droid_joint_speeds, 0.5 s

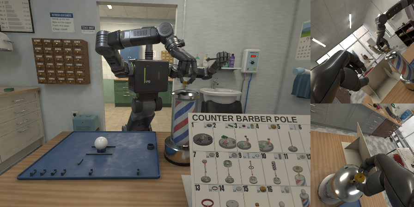R joints 117 29 -101 82 -89 64 -145, 582 -89 357, 0 0 -100, 94 34 0, 22, tips 15 29 124, 24 67 125, 6 66 125, -10 43 56, -22 42 51. L joints 47 83 -23 113 134 -40 -41, 443 269 426, 48 -51 -71, -39 60 -69, 16, tips 15 -31 124, 21 -62 125, 4 -62 126, -12 -62 122, -28 -65 109. Torso joints 313. Base. Camera 1103 -502 397, -87 45 -22, 45 89 2

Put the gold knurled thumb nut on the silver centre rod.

[-0.02, 0.02, -0.01, 0.04, -0.03, -0.04, 0.02, 0.92, 0.000, 0.000, 0.000, 0.000, 0.000, 0.000, 0.000, 0.000, 0.000, 0.000, 0.000, 0.000, 0.000, 0.000, 0.000, 0.00, 0.00, 0.00, 0.00, 0.00, 0.00, 0.00, 0.84, 0.000, 0.000, 0.000, 0.000, 0.000, 0.000, 0.000, 0.000, 0.000, 0.000, 0.000, 0.000, 0.000, 0.000, 0.000, 0.000, 0.000, 0.000, 0.000]
